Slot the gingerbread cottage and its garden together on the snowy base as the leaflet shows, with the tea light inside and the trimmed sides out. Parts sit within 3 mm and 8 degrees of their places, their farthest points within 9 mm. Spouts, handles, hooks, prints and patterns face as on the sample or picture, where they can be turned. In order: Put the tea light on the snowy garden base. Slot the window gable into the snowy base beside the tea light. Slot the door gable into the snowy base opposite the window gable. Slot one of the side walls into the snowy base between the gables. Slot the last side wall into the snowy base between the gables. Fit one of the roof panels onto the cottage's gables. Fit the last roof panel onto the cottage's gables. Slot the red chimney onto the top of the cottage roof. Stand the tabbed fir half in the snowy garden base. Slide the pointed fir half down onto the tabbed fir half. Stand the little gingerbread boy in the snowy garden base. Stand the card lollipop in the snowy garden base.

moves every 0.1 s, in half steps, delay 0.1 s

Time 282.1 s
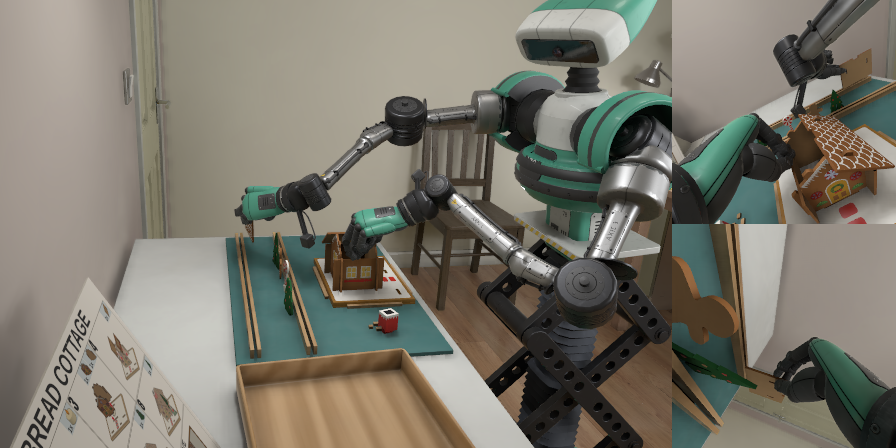C518 R455611596473546584405499470000t515541625i524555626m507556625r490543556l478542551e543554621 L515613546469593519594528519000t514459624i523452625m506451625r490459559l479459554e608599480

L498514500t506462476i495517490m498518488r500499499l500500499
Lt506462475i495516490m497518488r500499497
Lt505467478i496514491m496516489l500499498
Lt506466477i496518489m497517488r499499497l500499498
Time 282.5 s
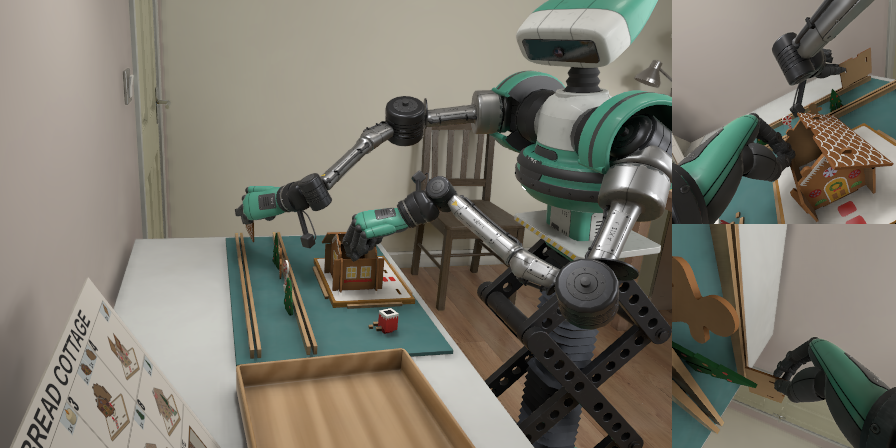C518 R455611596473546584405499470000t515541625i524555626m507556625r490543556l478542551e543554621 L516614547469593519594528519000t515454621i523452625m506452624r490458559l478460553e609599480

Lt506467478i496519489
hold
L498502500i496520489
L498494500498504500500t506468480m497517489
L498486500496510501500t504478488i497512494m498510493r500501502l501501501
